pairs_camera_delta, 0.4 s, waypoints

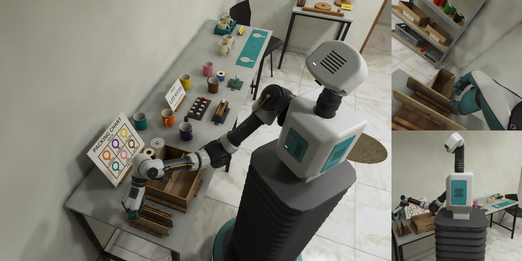R -236 342 1174, -2 72 70, -36 64 -67, 16, tips 15 31 125, 23 62 126, 7 62 126, -10 40 66, -21 39 59. Base. Camera 1227, 1 -68 -73

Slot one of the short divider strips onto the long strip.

position x=-3 y=+36 z=+38 rotation rx=-0.5 ry=-0.4 rz=+0.4 grip=+1 thumb thumb_x=+0 thumb_y=-1 thumb_z=+0 index index_x=+0 index_y=+0 index_z=+0 middle middle_x=+0 middle_y=+0 middle_z=+0 ring ring_x=+0 ring_y=+0 ring_z=-1 little little_x=+0 little_y=+0 little_z=+0 | base forward=+0 left=+0 turn_left=+0.0
